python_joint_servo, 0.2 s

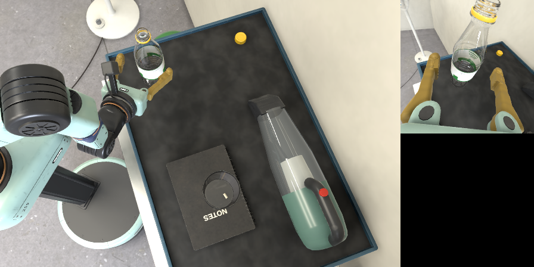R joints -41 55 129 -56 -68 -4, 191 340 1083, -13 90 -41, 99 14 0, 100. Torso joints 919. Camera 449 81 1750, -11 25 -96, 90 43 1
arm.servo_j([-0.710, 0.967, 2.255, -0.972, -1.193, -0.069])
arm.gripper.move(0.100)
torso.move(0.919)

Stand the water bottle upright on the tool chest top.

arm.servo_j([-0.619, 0.871, 2.378, -1.016, -1.183, -0.094])
